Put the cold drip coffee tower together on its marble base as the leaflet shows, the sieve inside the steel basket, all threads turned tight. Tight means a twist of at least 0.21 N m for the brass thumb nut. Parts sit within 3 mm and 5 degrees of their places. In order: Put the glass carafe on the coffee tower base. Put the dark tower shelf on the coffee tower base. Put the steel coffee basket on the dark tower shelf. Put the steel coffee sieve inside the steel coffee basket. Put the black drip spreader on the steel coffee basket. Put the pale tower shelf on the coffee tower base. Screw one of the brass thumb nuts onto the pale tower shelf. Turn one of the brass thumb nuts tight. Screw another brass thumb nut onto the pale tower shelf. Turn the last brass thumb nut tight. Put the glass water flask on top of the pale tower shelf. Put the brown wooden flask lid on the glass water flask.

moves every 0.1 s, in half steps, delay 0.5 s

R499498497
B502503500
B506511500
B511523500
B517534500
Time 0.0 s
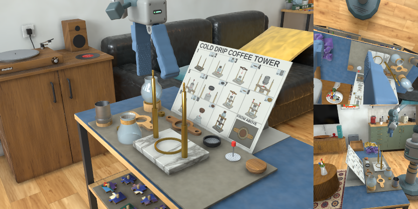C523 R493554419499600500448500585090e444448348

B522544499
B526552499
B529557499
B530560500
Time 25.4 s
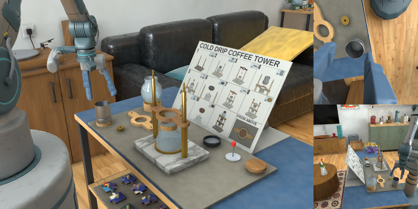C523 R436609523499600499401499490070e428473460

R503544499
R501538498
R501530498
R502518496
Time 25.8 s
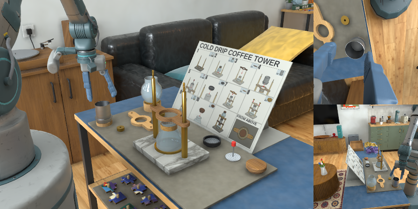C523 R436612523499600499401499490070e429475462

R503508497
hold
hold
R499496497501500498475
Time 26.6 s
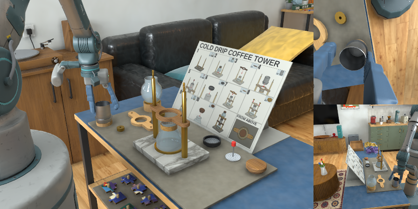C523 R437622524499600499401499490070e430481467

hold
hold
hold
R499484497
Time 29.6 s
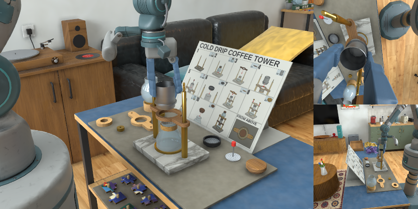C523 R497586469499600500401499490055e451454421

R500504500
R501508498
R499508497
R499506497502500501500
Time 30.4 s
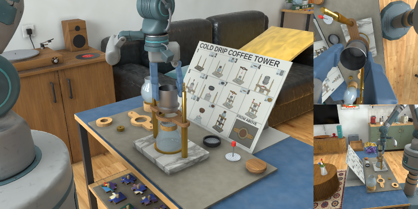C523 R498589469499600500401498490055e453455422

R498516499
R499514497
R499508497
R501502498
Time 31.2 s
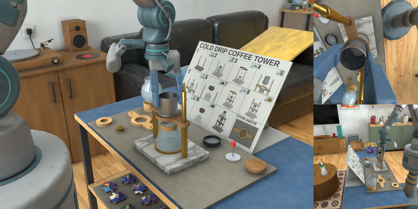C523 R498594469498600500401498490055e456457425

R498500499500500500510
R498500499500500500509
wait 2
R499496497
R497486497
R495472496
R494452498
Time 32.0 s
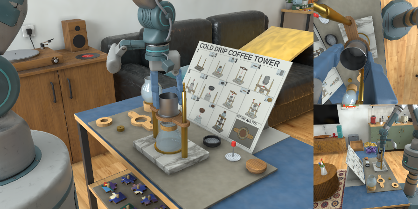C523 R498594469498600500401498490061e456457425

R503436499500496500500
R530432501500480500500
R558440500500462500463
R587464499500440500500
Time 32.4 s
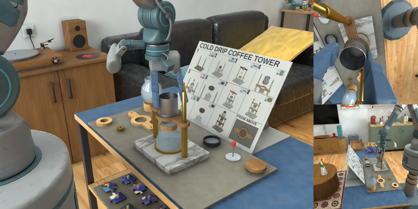C523 R498593469498600500401498490064e454456424

R599490495500422500500
R603516490499414497500
R601530485499414497500
R595542480502414496500
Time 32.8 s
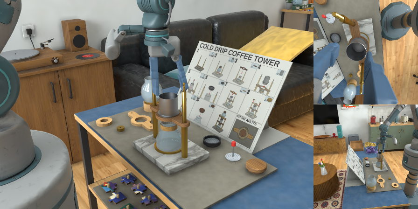C523 R499583469498600500401498484064e451453420

R587552477501418498500
R580562474501444498500
R572570471501472498500
R562578469
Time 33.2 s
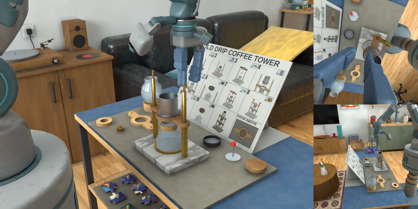C523 R521581469498600500426498433027e464460422

R552582467500498496500
R539578473
R525570480
R512554487
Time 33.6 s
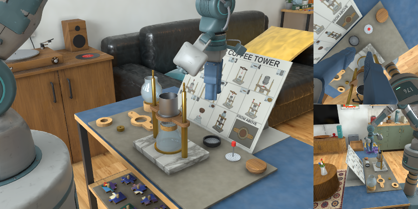C523 R539592465498600500466499406027e478470424

R503540493
R499520497
hold
hold
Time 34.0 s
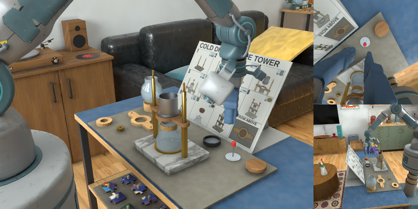C523 R549608459499600500468500405027e489481425

R498496499
R498500499
R499516502
R498534504
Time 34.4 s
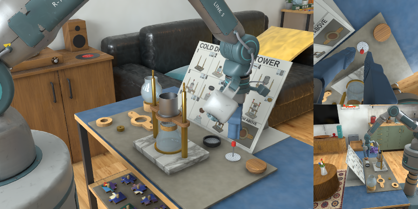C523 R551615458499600500468500405027e491484426

R498540504
R499534502
R499520502
R499510502
hold
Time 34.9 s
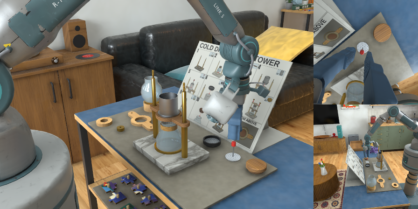C523 R551618458499600500468500405027e492486427

R499498502
R497498501500500500480
R498498499
hold
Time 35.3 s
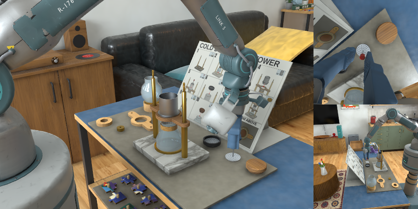C523 R551624459499600500468500405027e494490428

hold
hold
hold
R498484499
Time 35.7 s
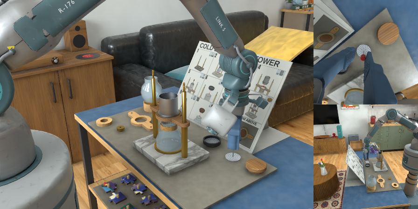C523 R551625459499600500468500405019e494490428

R497468501
R491446505
R485432509500498500500
R477414514
R465402516500496500500
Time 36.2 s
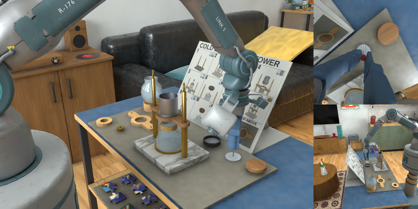C523 R551625459499600500468500405011e494489428

R456396519500496500500
R447396519499496502500
R438400520499496502500
R427404520501496503500
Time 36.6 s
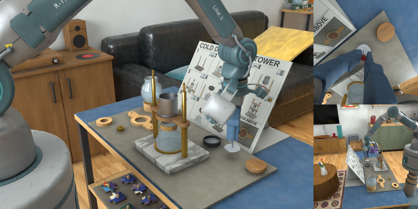C523 R549613460500600500469500405011e488481426

R417412518501496503500
R410422515499496502500
R404440513499496502500
R402456507499496502500
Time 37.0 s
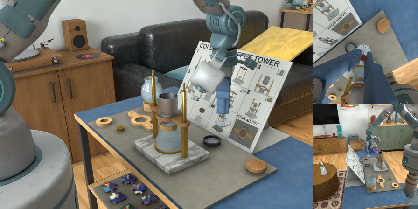C523 R542595464500600500471500404011e478471424

R412478505
R428496503499498502500
R451512499
R470516499501498503500
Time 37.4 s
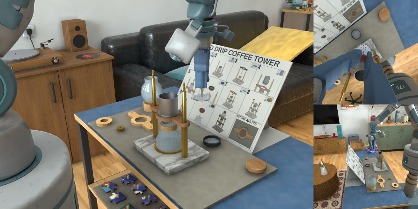C523 R526578467500600500474500404011e463458420

R486510498
R494504498
hold
hold
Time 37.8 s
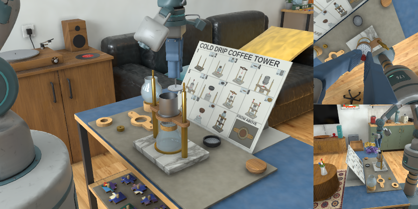C523 R507573468500600500476500403011e450452417

R499500497496500498500
R499506497494500500500
R498508499
R499508497498500499500
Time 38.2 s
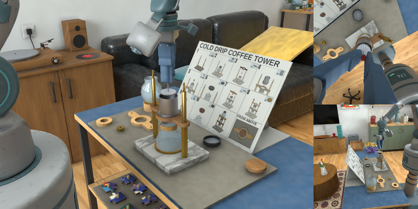C523 R504575468499600500476500403011e450452417

R497508497
R497508497
R498508499
R498510499
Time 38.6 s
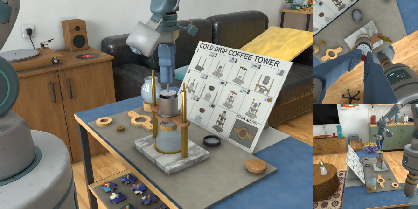C523 R504576468499600497476497403011e451453419

R499510497
hold
hold
R499504497504500502500
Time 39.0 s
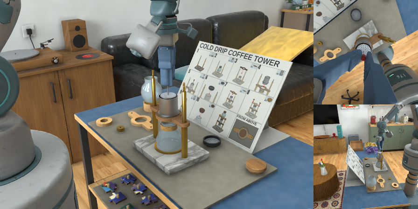C523 R504577468500600497476497403011e451453419

R499498497506500500500
R499494497
R497492497
hold
hold
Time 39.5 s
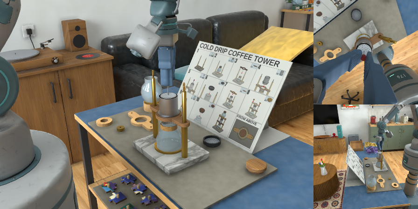C523 R504578469500600497476497403011e451453419

hold
R500498500502500501500
R500500500
hold
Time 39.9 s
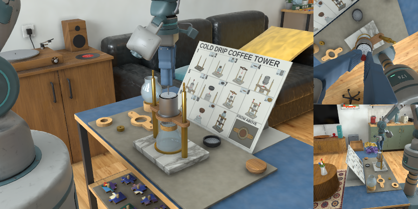C523 R504577468499600500476500403011e450452418

R501500498
R499500497
R499502497
hold
R498502499
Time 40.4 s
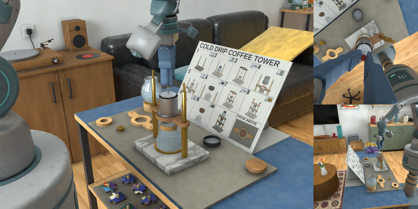C523 R504577468499600500476500403011e451452418

R498504499
R498506499
R499508497
R499508497
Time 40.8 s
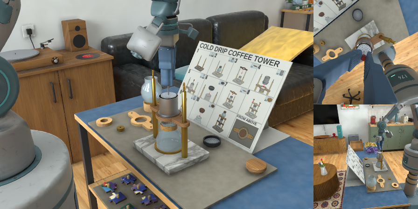C523 R504577468499600500476500403011e451452418

hold
R499498497500500500500
hold
hold
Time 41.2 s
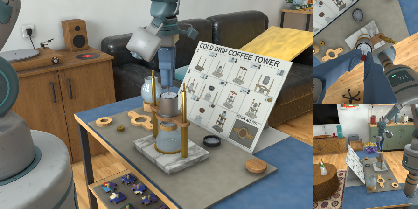C523 R504578469499600500476500403011e451453419

R498504499500500504500
R496510498499500508500
R499520497
R499524497
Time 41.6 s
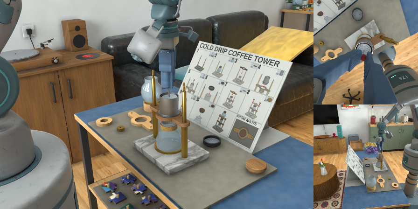C523 R504579468499600500476500403011e452453419

R496528498
R496526498
R498520499
R501514498
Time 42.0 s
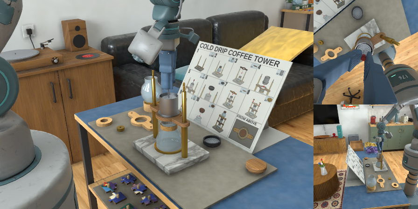C523 R504581469495600500476499403011e454455420

hold
hold
hold
hold
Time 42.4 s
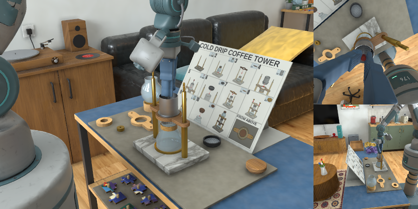C523 R504587468495600499476498403011e457456423

R498498499
R498498499500500500510
R498498499500500500505
hold
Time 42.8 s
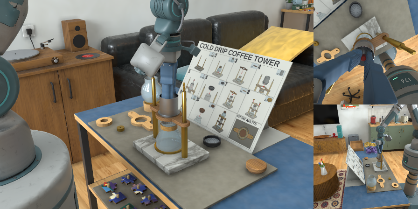C523 R504588468495600500476498403011e457457423

hold
hold
hold
R499496497
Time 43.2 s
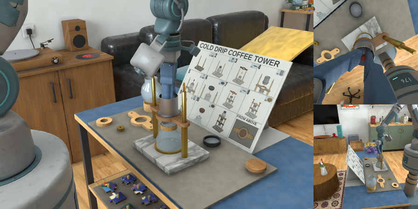C523 R504588469495600499476498403012e457457423

R499486497
R501474498
R511460500500498500500
R526454500500496500500
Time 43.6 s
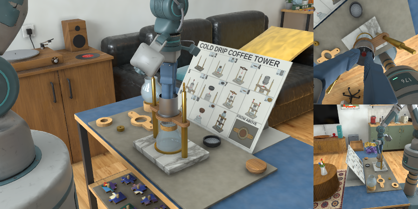C523 R504588469495600500476498403016e457457423

R556472501500490500500
R583496504498482499540
R597524505496478498540
R597538507497478497540
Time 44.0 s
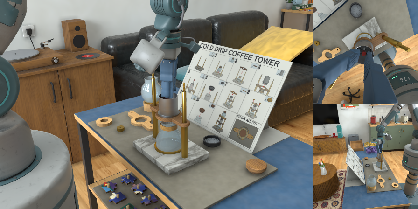C523 R505584469495600499477498403016e456456422

R586554507499478497540
R578566506500478496500
R562580506500478496500
R548590504500478496500
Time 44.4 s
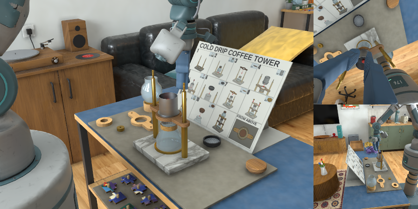C523 R520582470495600498488497401033e464460424

R531598504498478495500
R518598503498478495500
R505590504500484496500
R497576501502490496500
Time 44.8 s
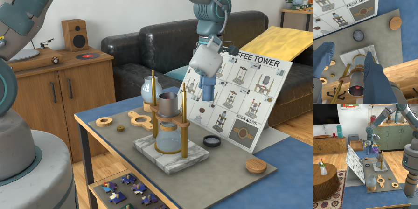C523 R535593472496600496501496400073e474469428

R494556500
R494538498501498498500
R496518498
R498506499
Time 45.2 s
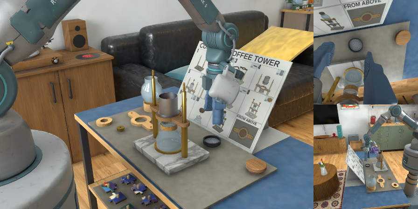C523 R541615473499600495517495402073e486485436

hold
hold
R498514499
R499532502
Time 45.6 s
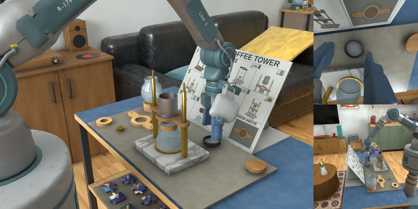C523 R540625473500600495519495402073e488490438

R498542504
R498536504
R497522503
R497508501
hold
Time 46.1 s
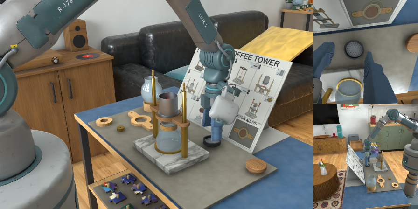C523 R540626473500600495519495402073e488490438

R498498499
R498498499500500500475
hold
hold
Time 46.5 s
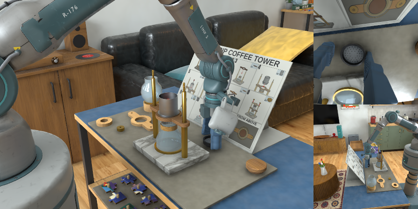C523 R540633474500600495519495402073e491496441

hold
hold
hold
hold
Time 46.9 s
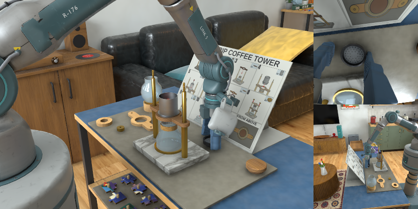C523 R540634474500600495519495402059e491496441

hold
R498484499
R498468499
R498446499
R497430497
R493410495
R490396492
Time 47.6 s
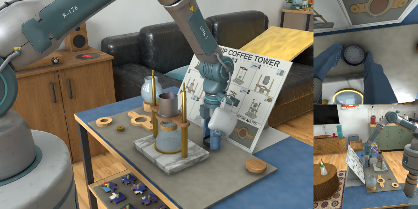C523 R540634474500600495519495402056e490496441

R483386489500502500500
R471386486500508500500
R456390482499524502500
R442398478499540502500
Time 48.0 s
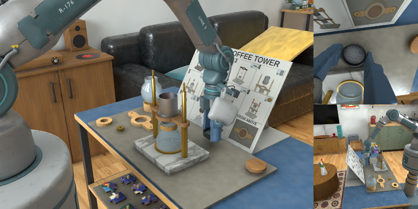C523 R540622474500600495519495402056e486487437

R425412478499550502500
R410428476499552502500
R400450476499550502500
R401468479499546502500
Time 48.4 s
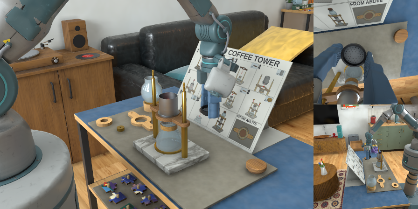C523 R536600472501600496515495401056e475471430

R412488483499538502500
R427502487500532504500
R449514492501524503500
R470516494499516502500
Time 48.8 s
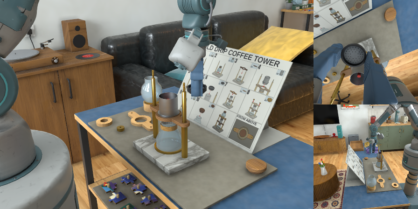C523 R523585468499600495486495401056e464461424

R486512497
R494504498
R498498499502500501500
R499496497
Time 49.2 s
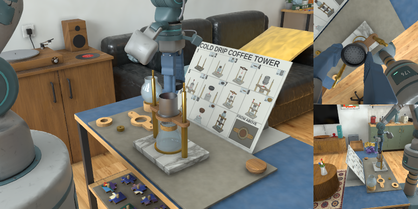C523 R504582464497600496456495410056e453453419

hold
R499498497
hold
R498500499
